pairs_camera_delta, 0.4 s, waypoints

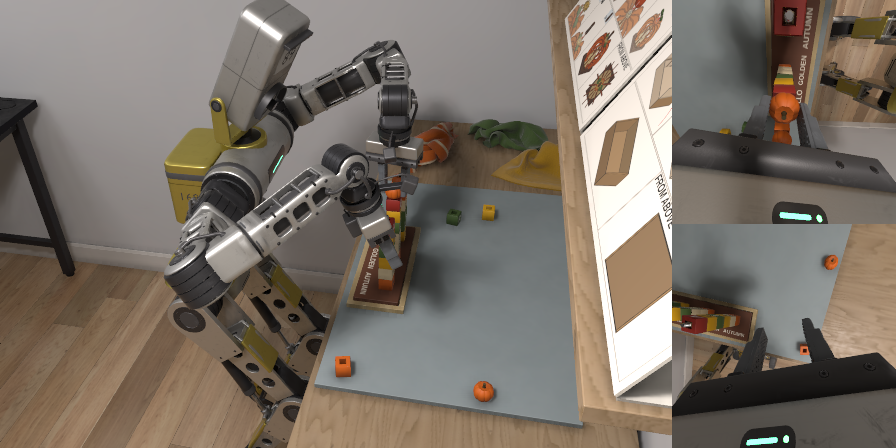R 98 50 1201, 40 69 60, 21 57 -79, 47. L 126 -77 1444, 4 80 59, -92 -20 35, 35. Base. Camera 1027, -4 -81 -59

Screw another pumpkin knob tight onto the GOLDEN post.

R: position x=+0 y=+0 z=+0 | L: position x=-1 y=+0 z=+0 rotation rx=+2.3 ry=+39.5 rz=+29.3 grip=-35 | base forward=+0 left=+0 turn_left=+0.0
